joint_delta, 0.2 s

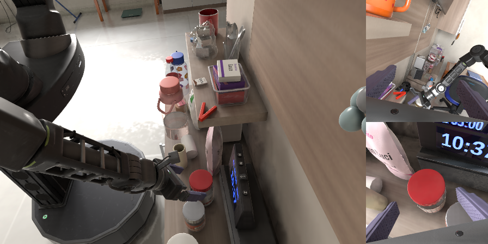R joints 54 59 17 108 -54 -11 150, 507 -283 127, 51 32 -80, 53 -85 0, 104. L joints -83 -51 -86 121 15 53 91, 444 135 619, 22 -97 -12, -97 -23 11, 110. Torso joints 529. Camera 530 -673 766, -3 72 -70, 99 -5 -10

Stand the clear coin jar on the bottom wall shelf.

R472566486433522496483499 L499497495502498499496500 T504
